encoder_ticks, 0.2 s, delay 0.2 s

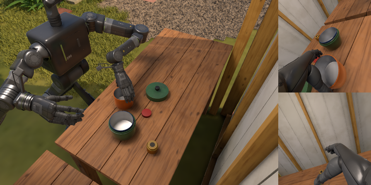R joints 25 68 15 113 -94 57 -119, 474 -343 1238, 43 78 -46, 90 -37 22, 96, tips 15 -12 123, 21 106 124, 4 106 125, -13 107 122, -28 104 102. L joints 76 30 -84 121 45 -76 62, 408 2 937, 0 0 -100, -86 50 -1, 96, tips 15 26 115, 21 -119 115, 4 -120 117, -13 -121 114, -28 -116 94. Torso joints 308. Base. Camera 932 -595 1792, -38 56 -73, 84 54 -3
2332,2824,2214,3336,978,2694,693,96,15,-12,123,21,106,124,4,106,125,-13,107,122,-28,104,102,2913,2393,1088,3424,2556,1184,2753,96,15,26,115,21,-119,115,4,-120,117,-13,-121,114,-28,-116,94,308,0,0,2048

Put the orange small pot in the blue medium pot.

2332,2824,2214,3336,978,2694,693,96,15,-12,123,21,106,124,4,106,125,-13,107,122,-28,104,102,2914,2390,1089,3419,2558,1186,2751,96,19,28,116,22,-113,120,4,-111,123,-13,-121,114,-29,-117,92,308,0,0,2048
